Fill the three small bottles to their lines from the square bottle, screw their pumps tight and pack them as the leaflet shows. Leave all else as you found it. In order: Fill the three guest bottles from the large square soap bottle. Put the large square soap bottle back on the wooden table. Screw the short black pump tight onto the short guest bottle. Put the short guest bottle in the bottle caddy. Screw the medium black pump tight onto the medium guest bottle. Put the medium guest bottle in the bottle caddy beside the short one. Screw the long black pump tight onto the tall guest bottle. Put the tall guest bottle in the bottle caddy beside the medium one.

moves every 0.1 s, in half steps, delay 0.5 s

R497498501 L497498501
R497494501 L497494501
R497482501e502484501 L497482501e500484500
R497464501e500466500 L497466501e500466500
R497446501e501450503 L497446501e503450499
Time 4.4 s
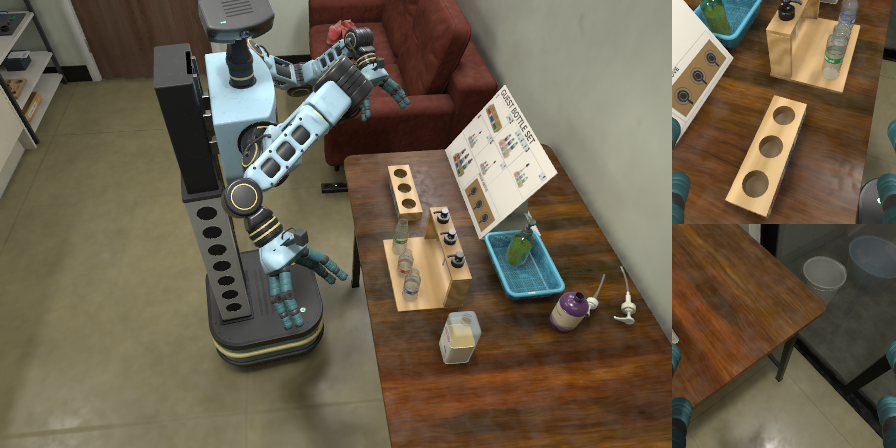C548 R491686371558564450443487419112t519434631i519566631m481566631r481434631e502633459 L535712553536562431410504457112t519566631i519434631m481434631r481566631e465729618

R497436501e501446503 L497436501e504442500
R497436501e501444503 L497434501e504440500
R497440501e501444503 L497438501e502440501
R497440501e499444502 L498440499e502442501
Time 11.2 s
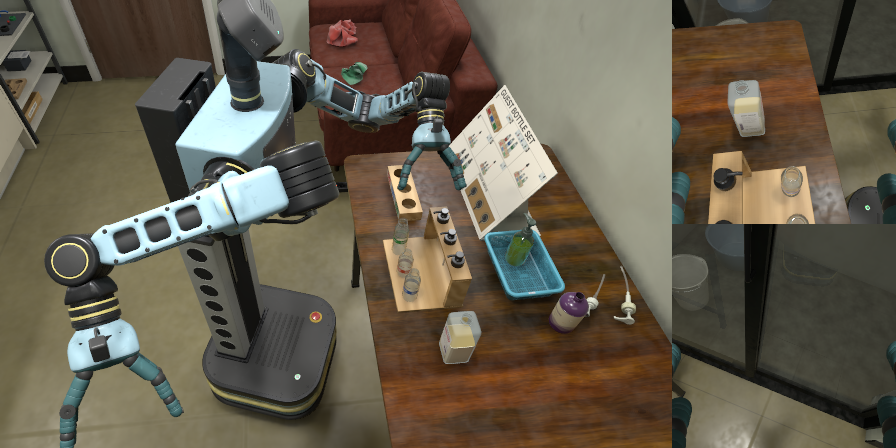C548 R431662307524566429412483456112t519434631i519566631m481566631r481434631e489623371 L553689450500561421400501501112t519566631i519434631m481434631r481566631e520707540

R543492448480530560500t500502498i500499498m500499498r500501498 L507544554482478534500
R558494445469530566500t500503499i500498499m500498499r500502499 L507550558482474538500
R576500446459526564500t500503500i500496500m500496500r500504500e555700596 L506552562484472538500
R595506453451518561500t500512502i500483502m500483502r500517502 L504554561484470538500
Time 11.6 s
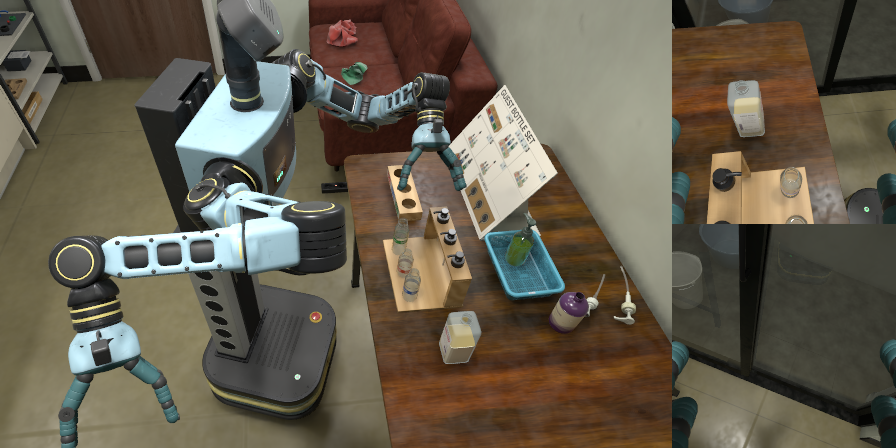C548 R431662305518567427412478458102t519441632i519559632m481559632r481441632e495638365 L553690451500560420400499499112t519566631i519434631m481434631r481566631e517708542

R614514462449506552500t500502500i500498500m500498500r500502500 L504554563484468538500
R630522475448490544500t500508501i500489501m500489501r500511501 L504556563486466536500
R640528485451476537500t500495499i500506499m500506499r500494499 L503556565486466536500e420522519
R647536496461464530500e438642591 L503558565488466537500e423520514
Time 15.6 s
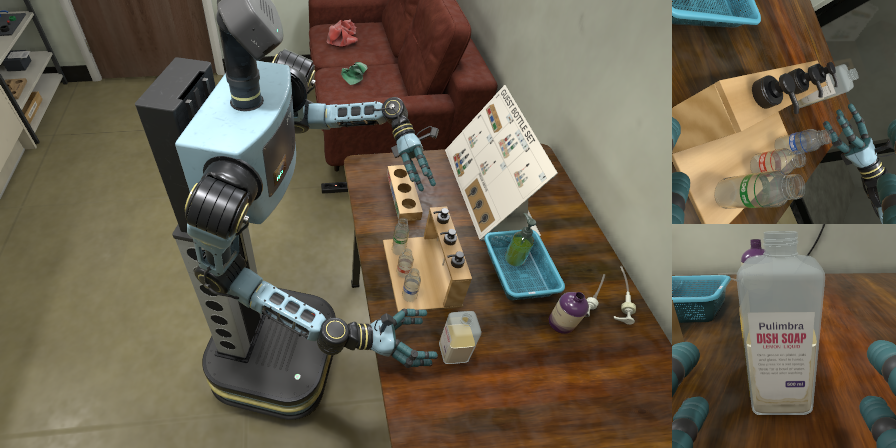C548 R553759392598518510510500400094t519445631i519555631m481555631r481445632e432729418 L560731498533542416467421448112t519566631i519434631m481434631r481566631e467721556

hold
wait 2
R508502499
R522504502
R546508504
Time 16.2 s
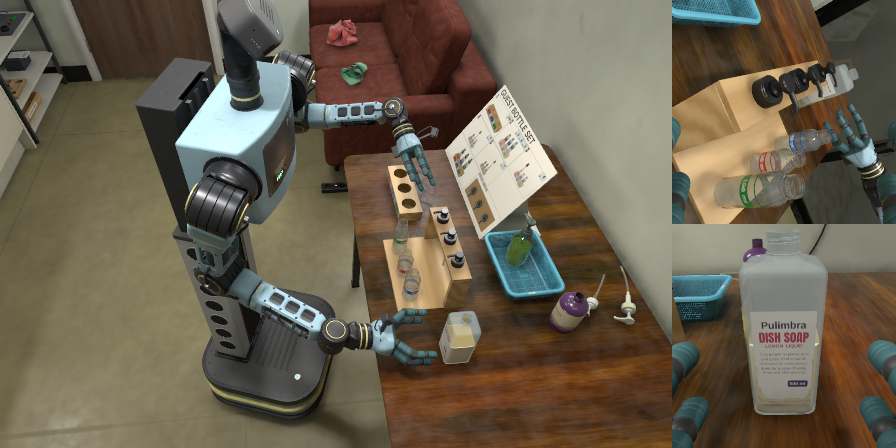C548 R553759391598518510510500401094t519445631i519555631m481555631r481445632e432729417 L559731498533542416467421448112t519566631i519434631m481434631r481566631e467721556

R566512505
R576514506
R576514508
R563510508
R550506506
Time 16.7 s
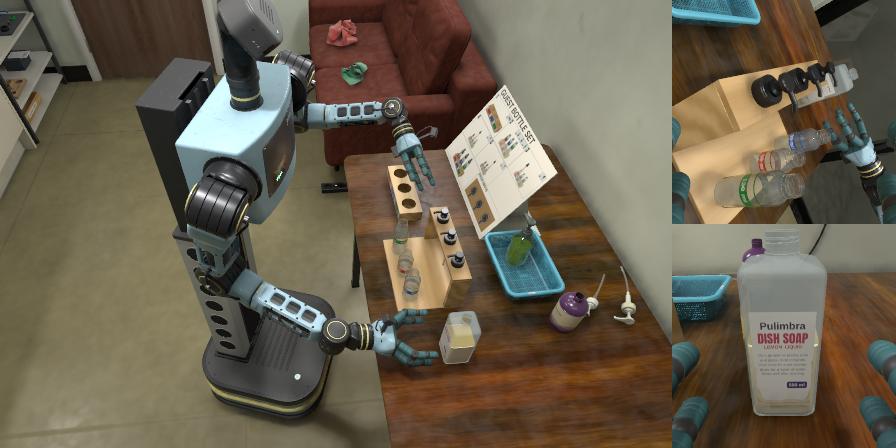C548 R555760392598518510510500401094t519445631i519555631m481555631r481445632e435730417 L559731498533542416467421448112t519566631i519434631m481434631r481566631e467721556

R532504503
R518504501t500506500i500494500m500494500r500504499
R508502499t500512500i500488500m500488500r500510499
R504500501t500512500i500488500m500488500r500511500
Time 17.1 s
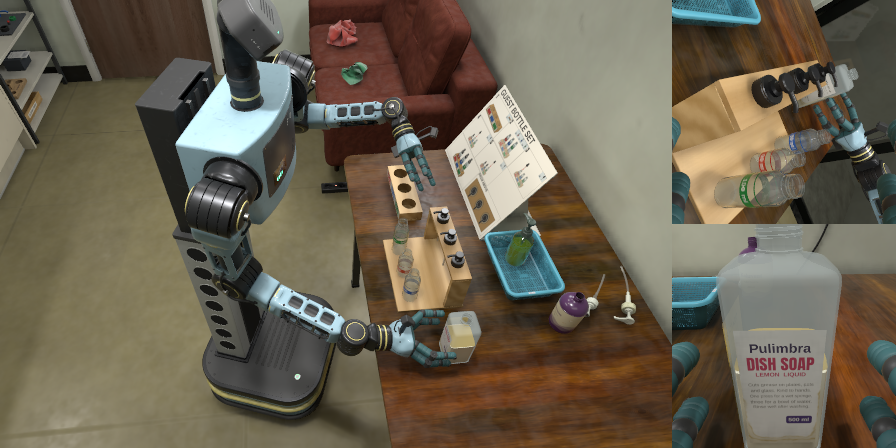C548 R567762393598517510510500401094t519445631i519555631m481555631r481445632e446731414 L559731498533542416467421448112t519566631i519434631m481434631r481566631e467721556

Rt500512500i500488500m500488500r500512500
R502496500t500512500i500488500m500488500r500512500
R498484498t500512500i500488500m500488500r500512500
R494470499502498502500t500499500i500488500m500488500r500512500
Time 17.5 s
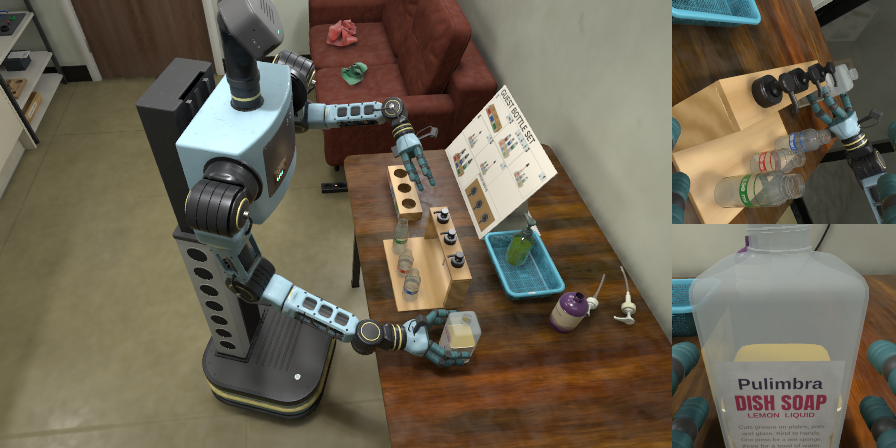C548 R573763393598518510510500401089t519448631i519553631m481553631r481447631e451731413 L559731498533542416467421448112t519566631i519434631m481434631r481566631e467721556

R481450503503494509500t500505499i500491499m500492499r500508499
R465440513505488517500t500518496i500473494m500473494r500526494
R439444526509482530500t500532491i500458485m500458485r500543485
R417460537512476540500t500534490i500453481m500453481r500548481e450498510
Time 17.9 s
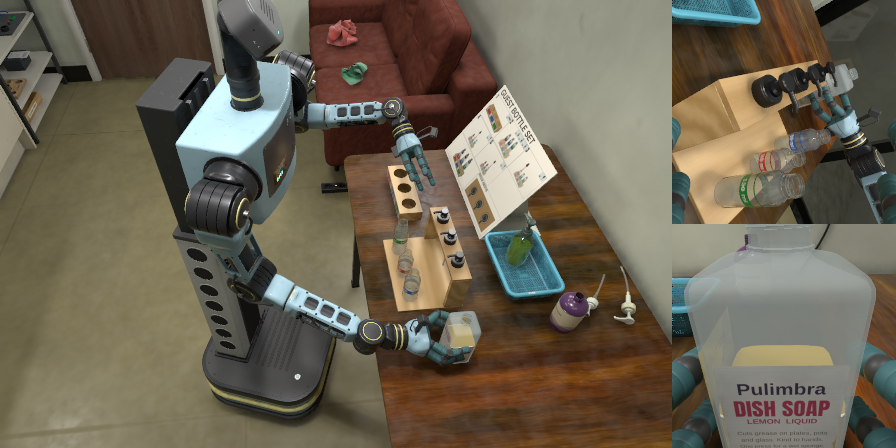C548 R573763394598518510510500401062t519461631i519539631m481539631r481460631e451731413 L559731498533542416467421448112t519566631i519434631m481434631r481566631e467721556

R403476547514472549500r500547482e448498493
R400484550516470553500t500532491e457500481
R408484554517468556500
R416482553517468556500
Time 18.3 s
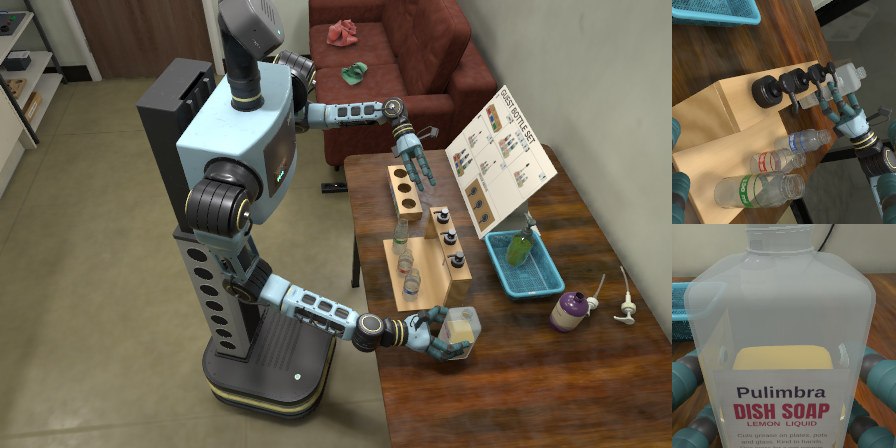C548 R570756395596524515514503401059t518462630i519537631m481537631r481462631e445731414 L559731498533542416467421448112t519566631i519434631m481434631r481566631e467721556

R424480552517466556500
R428478553517466558500
R428480553517464558500
R430480555517464558500
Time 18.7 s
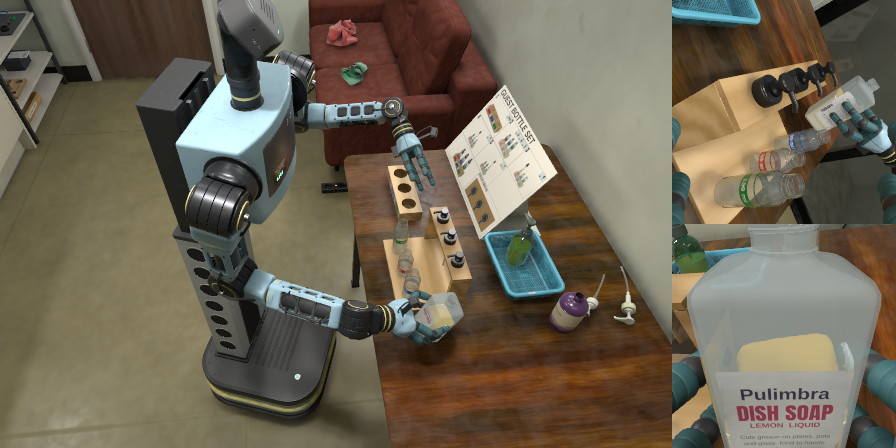C548 R555752403583546531527516405058t518463630i519537631m481537631r481463631e438731413 L559731498533542416467421448112t519566631i519434631m481434631r481566631e467721556

R430486557517464556500
R433488560517466556500e541498460
R438492559515466555500e539496446
R446494554514470553500e541494436
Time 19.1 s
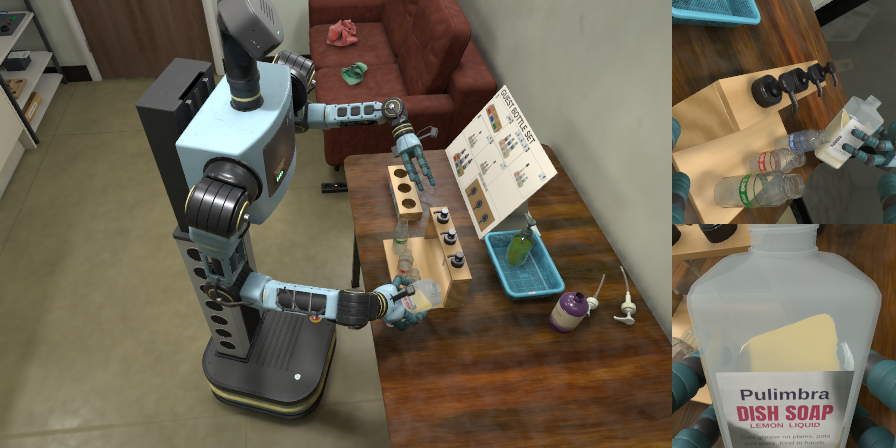C548 R542750412558565549535535413058t518463630i519537631m481537631r481463631e441731408 L559731498533542416467421448112t519566631i519434631m481434631r481566631e467721556

R465498541510476548500e548492441
R486498526507484542500e553490450
R500500514503492531500e547490461
R505500505501496520500e535490471
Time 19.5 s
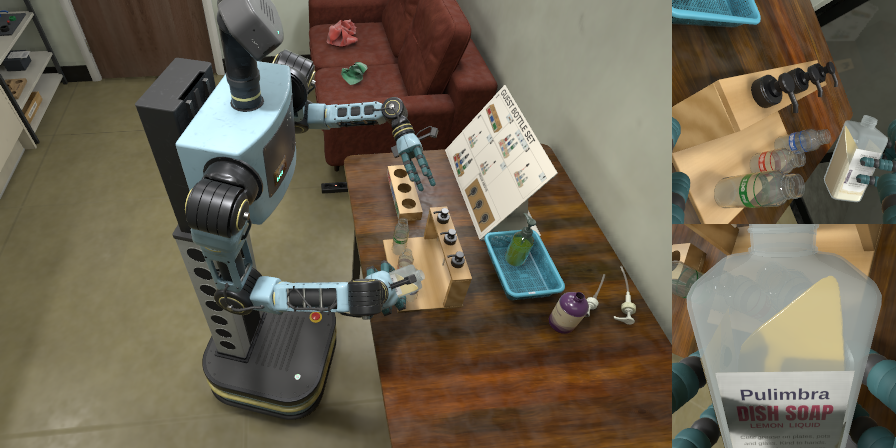C548 R531748422525573564536554424058t518463630i519537631m481537631r481463631e447731402 L559731498533542416467421448112t519566631i519434631m481434631r481566631e467721556

hold
hold
hold
hold
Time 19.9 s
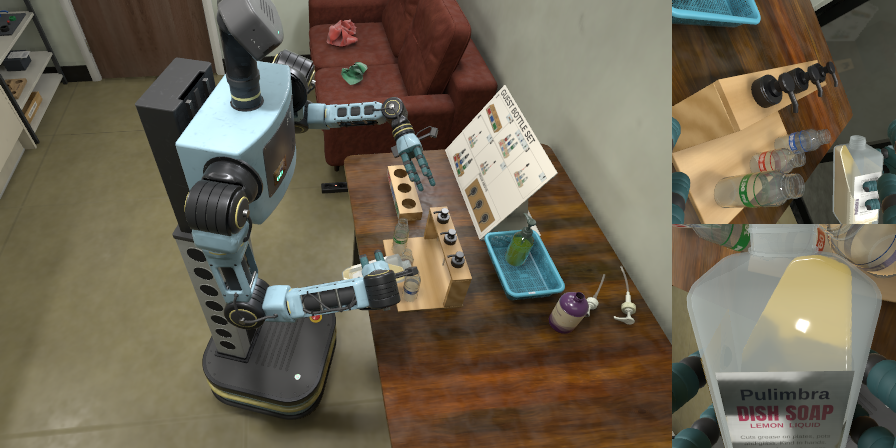C548 R525748429497572569528567431058t518463630i519537631m481537631r481463631e454730394 L559731498533542416467421448112t519566631i519434631m481434631r481566631e467721556

R506496503500498510500e525492486
R513494504499496520500e544486477
R515490505495496528500e556478469
R512486500495498530500t500534490i500451479m500451479r500548480e554476468
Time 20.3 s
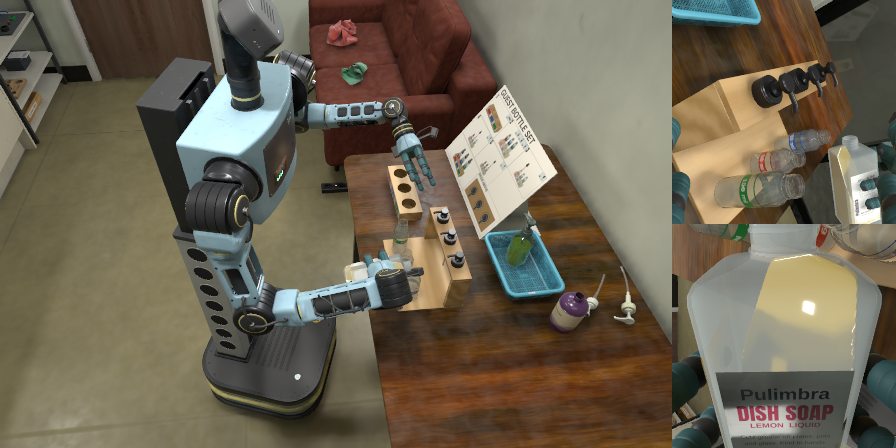C548 R526748430492572569525568431058t518463630i519537631m481537631r481463631e456729392 L559731498533542416467421448112t519566631i519434631m481434631r481566631e467721556

R504482499495500528500e546476467
R498482498498500526500e535478469
R496486499499500518500e525484474
Re514488478
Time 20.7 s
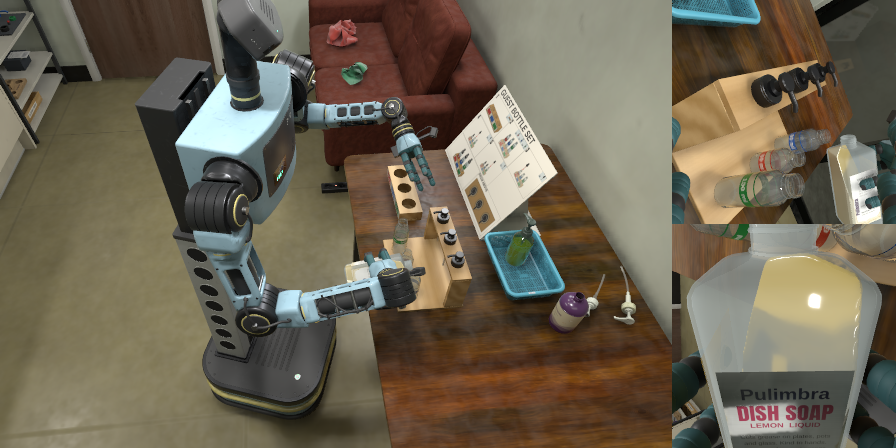C548 R527748430486571569521570432058t518463630i519537631m481537631r481463631e462728389 L559731498533542416467421448112t519566631i519434631m481434631r481566631e467721556

hold
R498496498
hold
hold
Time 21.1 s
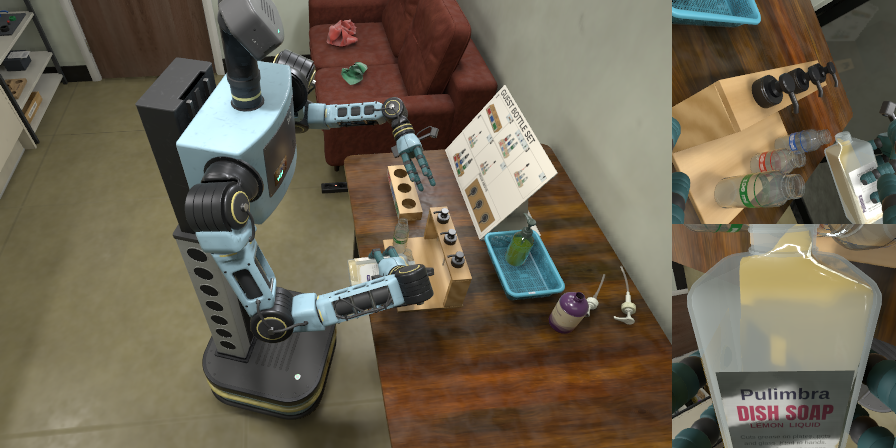C548 R528746431475570567510571430058t518464630i519537631m481537631r481463631e468724384 L559731498533542416467421448112t519566631i519434631m481434631r481566631e467721556

hold
hold
hold
R498496500500500502500
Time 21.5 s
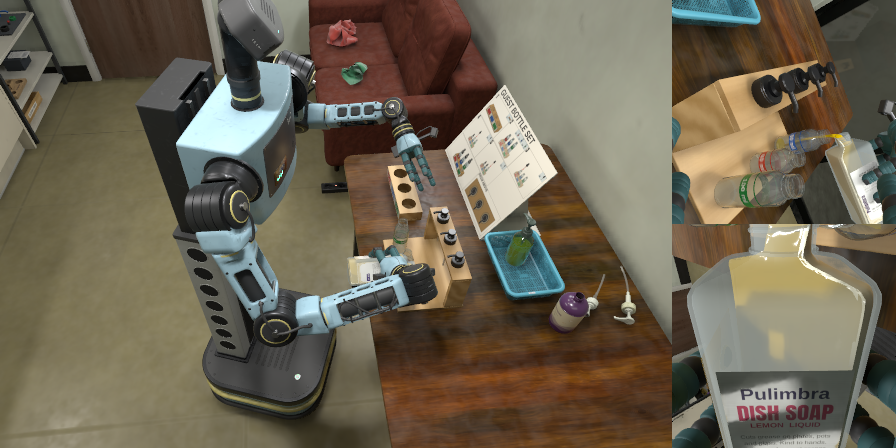C548 R528745430473569567508571430058t518464630i519537631m481537631r481463631e469723382 L559731498533542416467421448112t519566631i519434631m481434631r481566631e467721556

Re506494489
R498496500500500502500
Re505490481
R498496498
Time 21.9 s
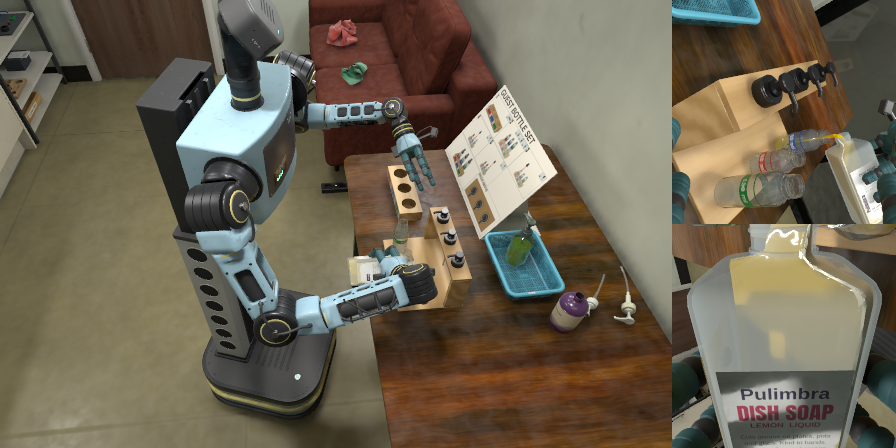C548 R528745430473569567508571430058t518464630i519537631m481537631r481463631e469723382 L559731498533542416467421448112t519566631i519434631m481434631r481566631e467721556

hold
hold
hold
hold
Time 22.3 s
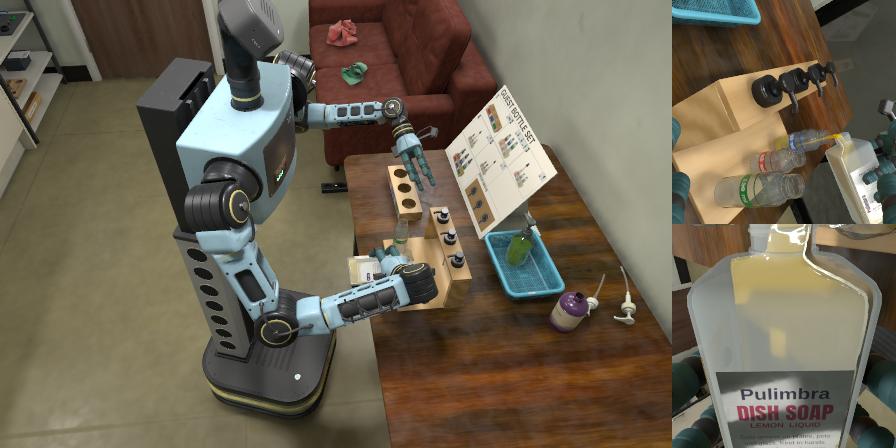C548 R528745431472569567508571430058t518463630i519537631m481537631r481463631e469722380 L559731498533542416467421448112t519566631i519434631m481434631r481566631e467721556

hold
hold
Re503496494
R498498500500500502500
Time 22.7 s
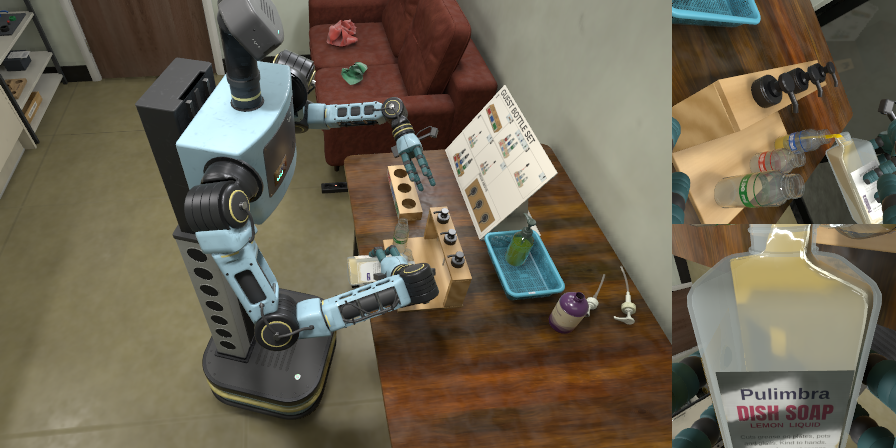C548 R528745430472569567507571430058t518463630i519537631m481537631r481463631e469722379 L559731498533542416467421448112t519566631i519434631m481434631r481566631e467721556

hold
Re503496492
hold
hold
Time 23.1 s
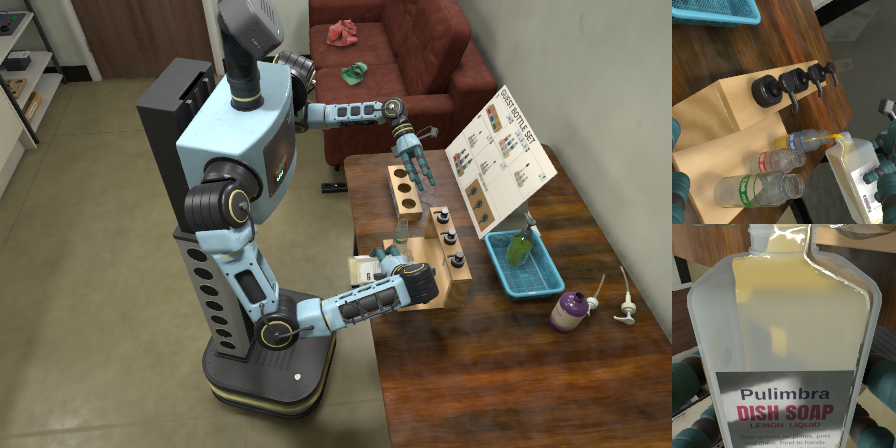C548 R528745430472569567507571430058t518463630i519537631m481537631r481463631e469722379 L559731498533542416467421448112t519566631i519434631m481434631r481566631e467721556

hold
hold
hold
hold
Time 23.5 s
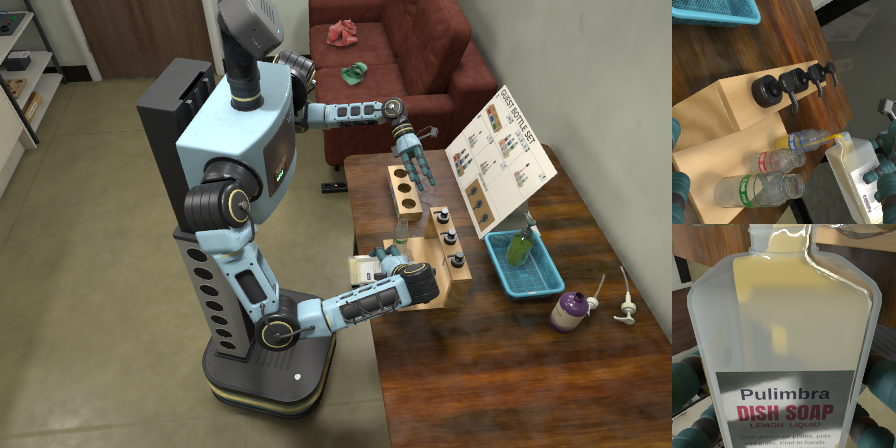C548 R528745430471569566507571429058t518463630i519537631m481537631r481463631e470721378 L559731498533542416467421448112t519566631i519434631m481434631r481566631e467721556

R498496500
R498496500500500502500e506492491
hold
hold
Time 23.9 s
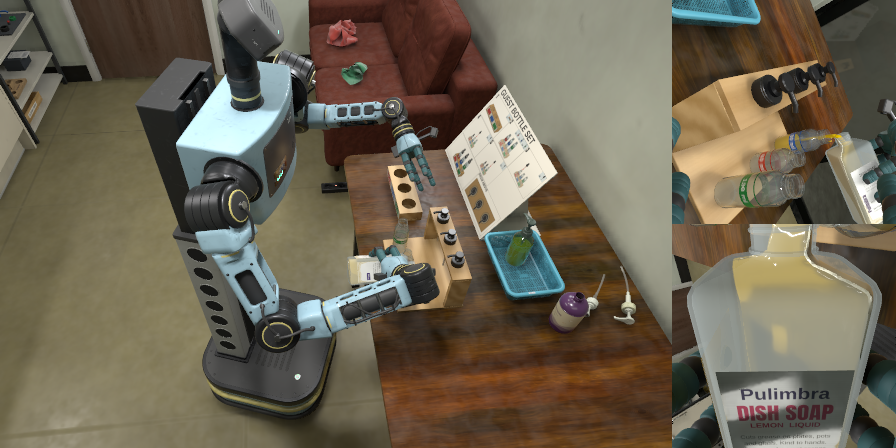C548 R528745430471569566507571430058t518463630i519537631m481537631r481463631e470721378 L559731498533542416467421448112t519566631i519434631m481434631r481566631e467721556

hold
R498496498
hold
hold
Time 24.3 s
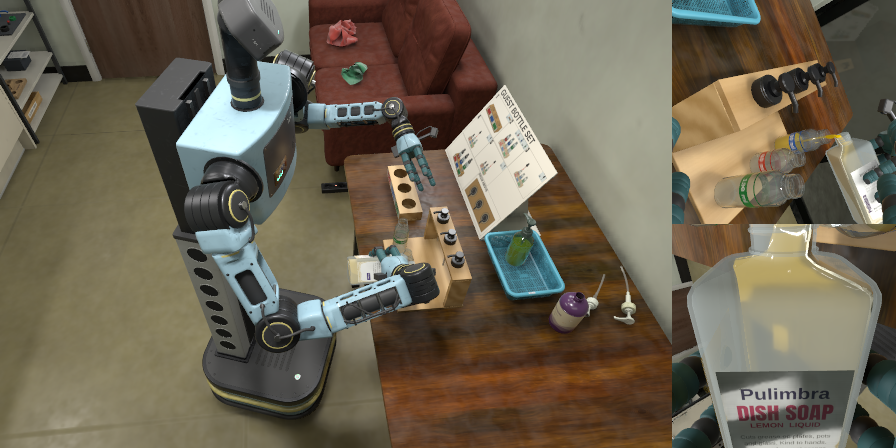C548 R528744431471569566506571429058t518463630i519537631m481537631r481463631e470720377 L559731498533542416467421448112t519566631i519434631m481434631r481566631e467721556

hold
hold
R500500500
R500500500500500498500e504494488
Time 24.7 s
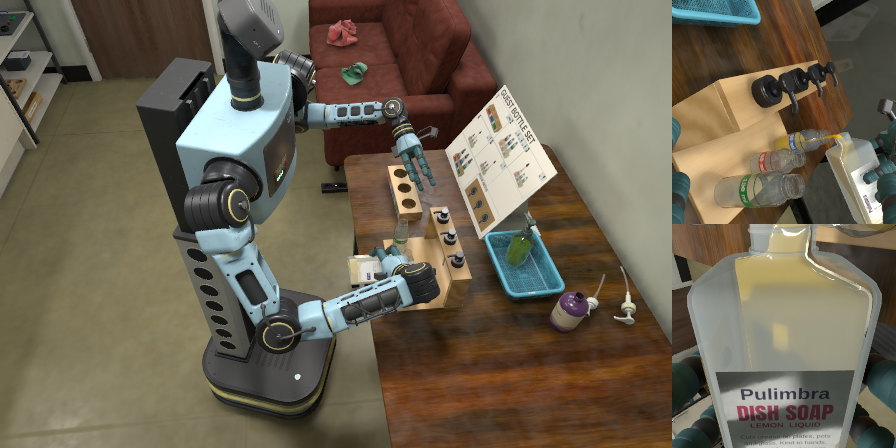C548 R528744430471569566506571429058t518463630i519537631m481537631r481463631e471720377 L559731498533542416467421448112t519566631i519434631m481434631r481566631e467721556

R502500500e503490484
R500500498501500494500e499490480
R498506500502500486500e487496482
R494510497504500476500
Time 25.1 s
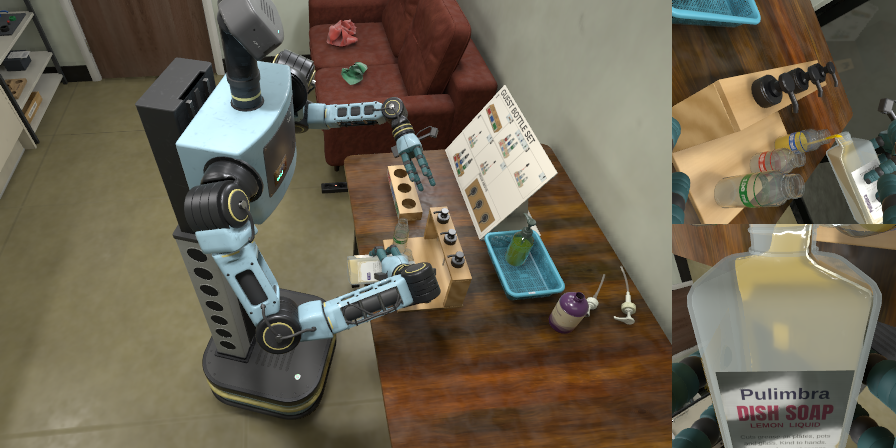C548 R528744430471569566506571429058t518463630i519537631m481537631r481463631e471720377 L559731498533542416467421448112t519566631i519434631m481434631r481566631e467721556

R492512499505500472500
R492510499502500476500
R494506499503500484500
hold
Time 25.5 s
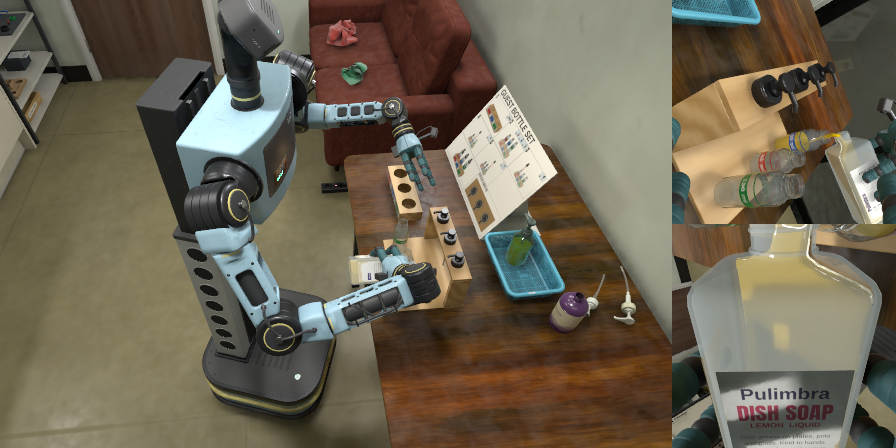C548 R528745430472569566507571430058t518463630i519537631m481537631r481463631e470719374 L559731498533542416467421448112t519566631i519434631m481434631r481566631e467721556

hold
hold
hold
hold
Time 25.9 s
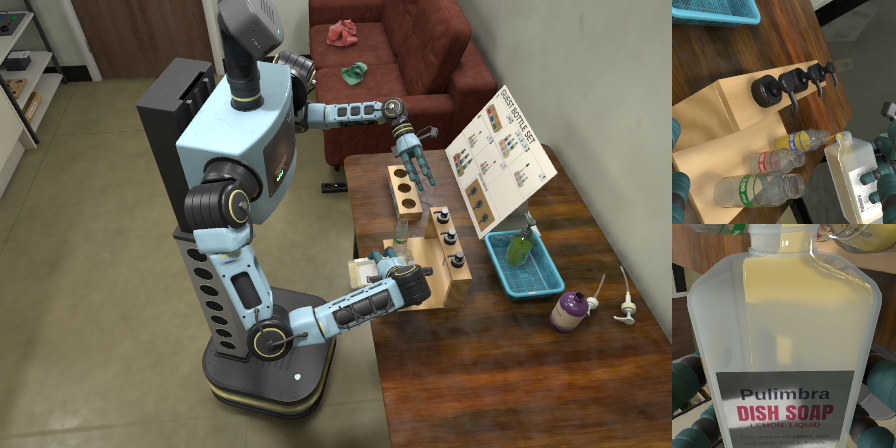C548 R528747430482571568517570431058t518463630i519537631m481537631r481463631e465720372 L559731498533542416467421448112t519566631i519434631m481434631r481566631e467721556

hold
R496500501
hold
hold
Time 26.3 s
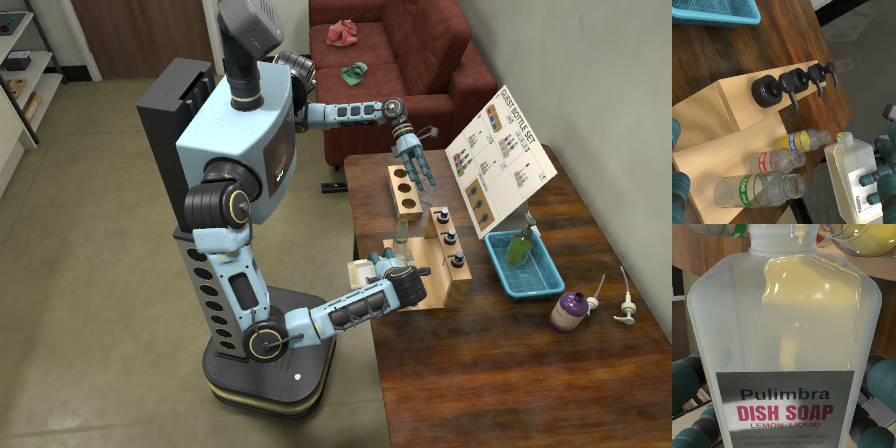C548 R528747430483571568519570431058t518463630i519537631m481537631r481463631e464720372 L559731498533542416467421448112t519566631i519434631m481434631r481566631e467721556

R498498500
hold
hold
hold
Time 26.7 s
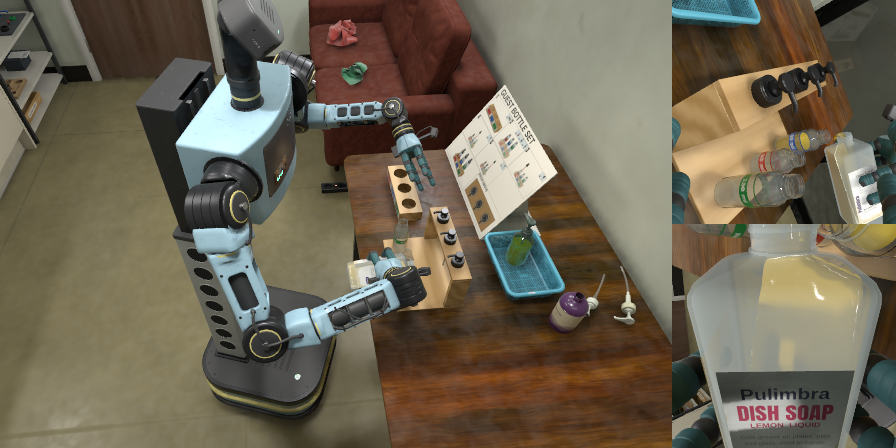C548 R527747430483571568519570431058t518463630i519537631m481537631r481463631e464720372 L559731498533542416467421448112t519566631i519434631m481434631r481566631e467721556

hold
hold
hold
hold
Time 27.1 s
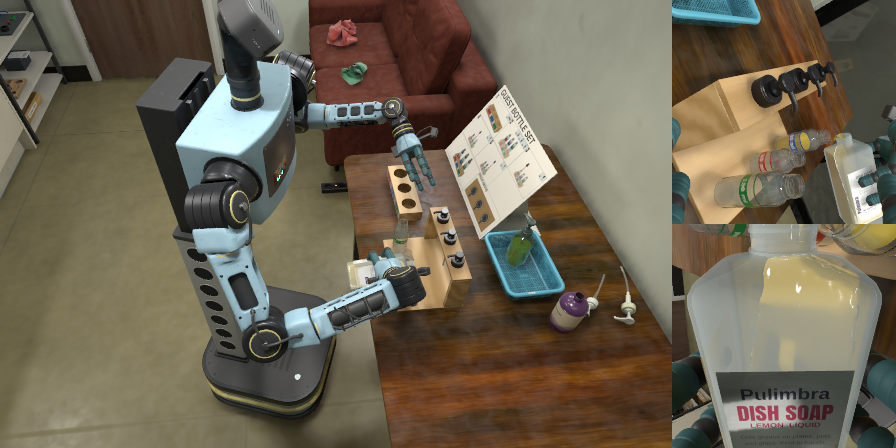C548 R527748431483571568519570431058t518463630i519537631m481537631r481463631e464720372 L559731498533542416467421448112t519566631i519434631m481434631r481566631e467721556

hold
hold
hold
hold
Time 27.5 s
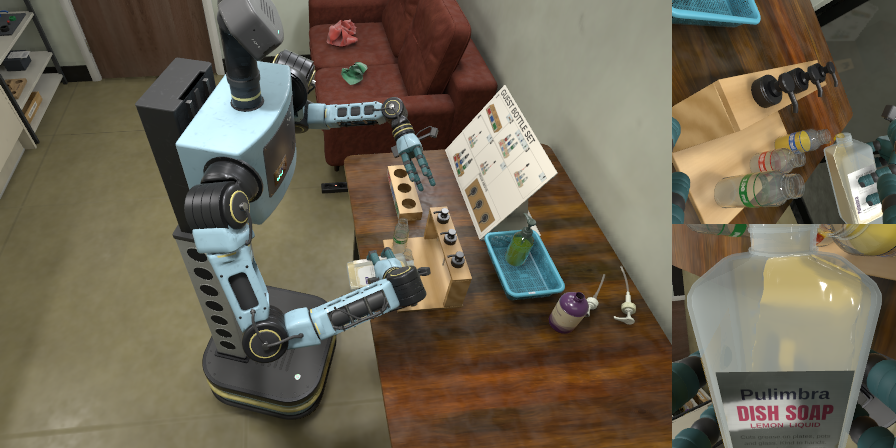C548 R527748431483571568519570431058t518463630i519537631m481537631r481463631e464720372 L559731498533542416467421448112t519566631i519434631m481434631r481566631e467721556

hold
hold
hold
hold
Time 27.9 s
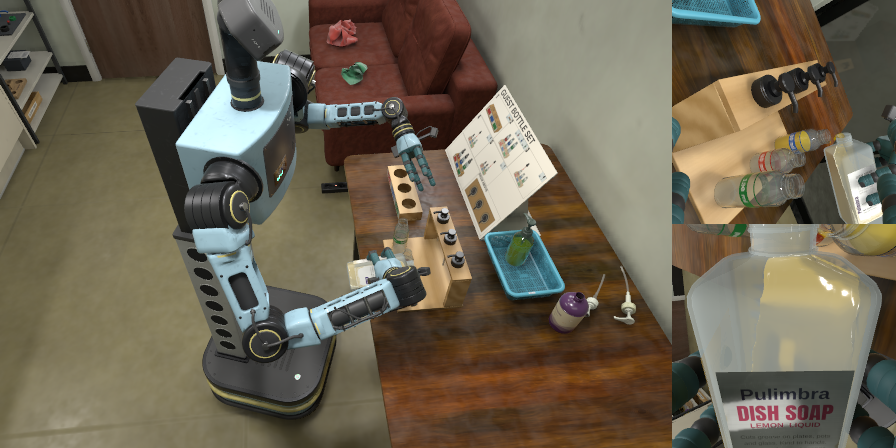C548 R527748431483571568519570431058t518463630i519537631m481537631r481463631e464720372 L559731498533542416467421448112t519566631i519434631m481434631r481566631e467721556

hold
hold
hold
hold
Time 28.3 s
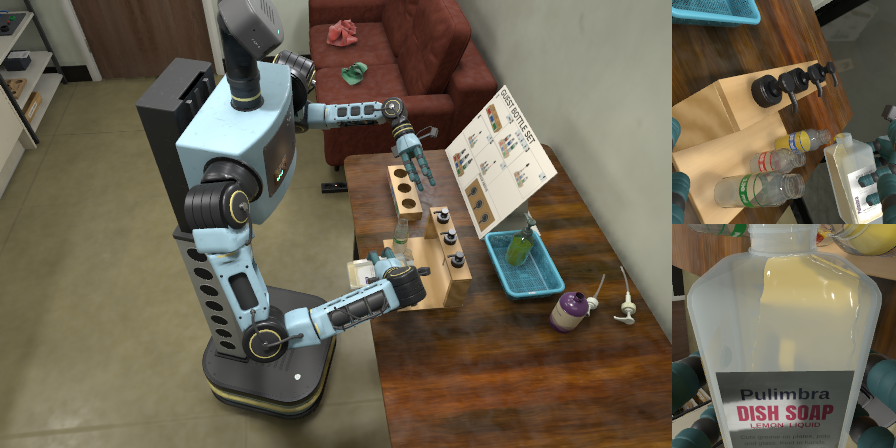C548 R527748431483571568519570431058t518463630i519537631m481537631r481463631e464720372 L559731498533542416467421448112t519566631i519434631m481434631r481566631e467721556

hold
hold
hold
hold
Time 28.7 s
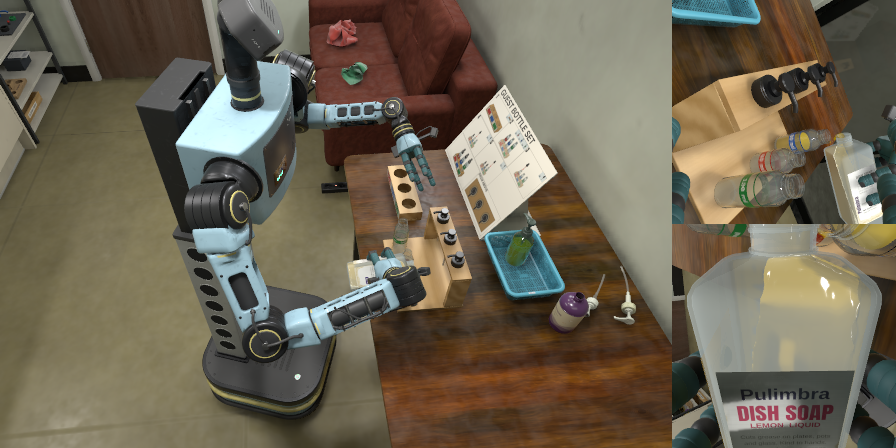C548 R527748431483571568519570431058t518463630i519537631m481537631r481463631e464720372 L559731498533542416467421448112t519566631i519434631m481434631r481566631e467721556

hold
hold
hold
hold
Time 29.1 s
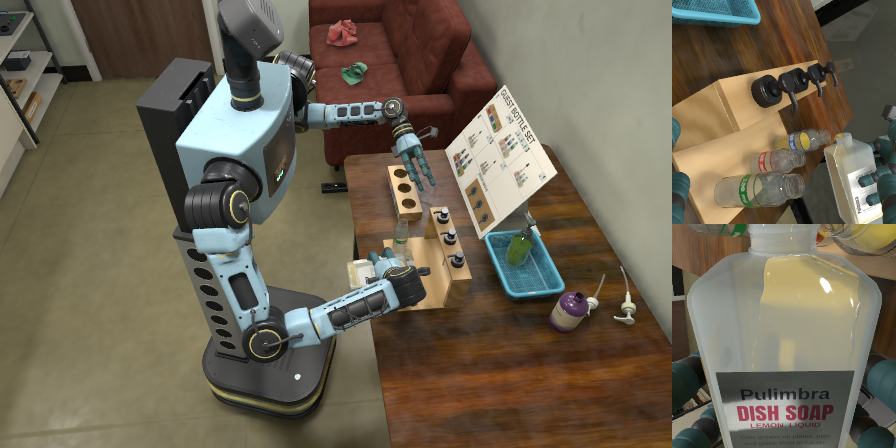C548 R527748431483571568519570431058t518463630i519537631m481537631r481463631e464720372 L559731498533542416467421448112t519566631i519434631m481434631r481566631e467721556

hold
R495498507
R491496517
R486498538500500498500
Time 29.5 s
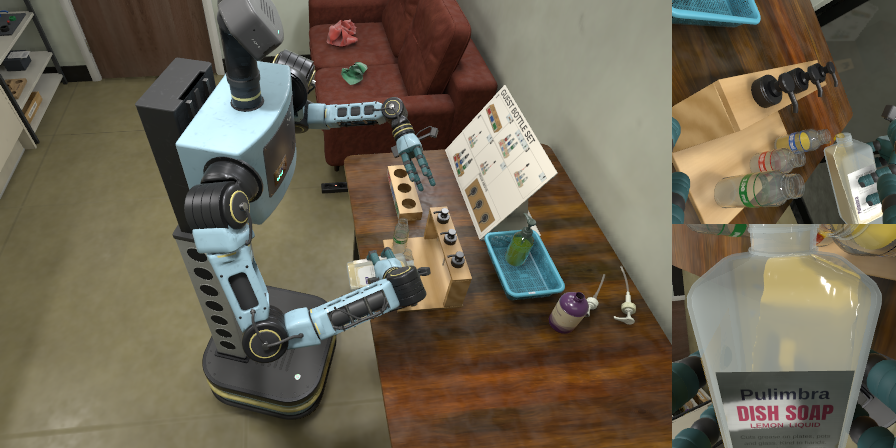C548 R527748431483571568519570431058t518463630i519537631m481537631r481463631e464720372 L559731498533542416467421448112t519566631i519434631m481434631r481566631e467721556

R483500554
R482504570
R483508576500500498500
R489514569
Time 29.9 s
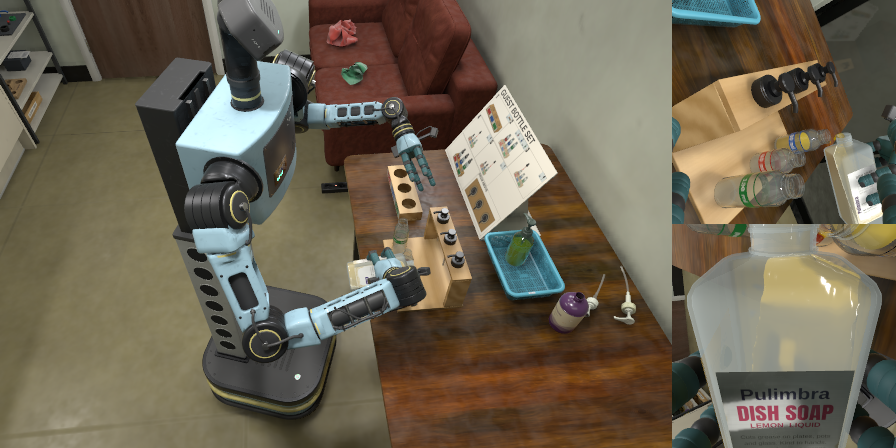C548 R527748431483571568519570431058t518463630i519537631m481537631r481463631e464720372 L559731498533542416467421448112t519566631i519434631m481434631r481566631e467721556

R493516558
R498516538
R498512522
hold
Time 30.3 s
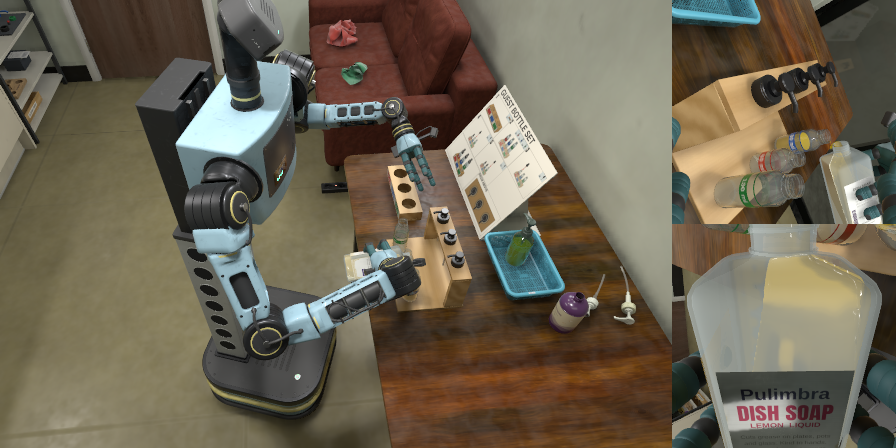C548 R525748440484571568519570431058t518463630i519537631m481537631r481463631e464722376 L559731498533542416467421448112t519566631i519434631m481434631r481566631e467721556

hold
R498500500
R498498500
hold
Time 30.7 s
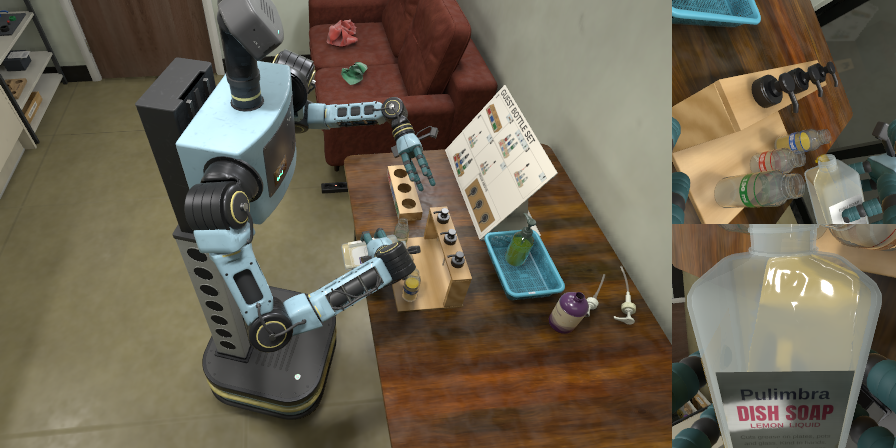C548 R524751450484572568520570431058t518463630i519537631m481537631r481463631e465724380 L559731498533542416467421448112t519566631i519434631m481434631r481566631e467721556

hold
hold
hold
hold
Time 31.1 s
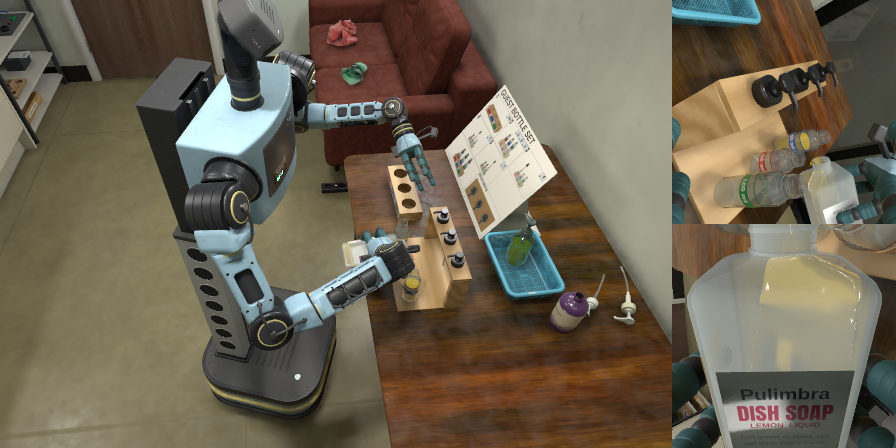C548 R524752450484572568520570431058t518464630i519537631m481537631r481463631e465724380 L559731498533542416467421448112t519566631i519434631m481434631r481566631e467721556

hold
hold
hold
hold
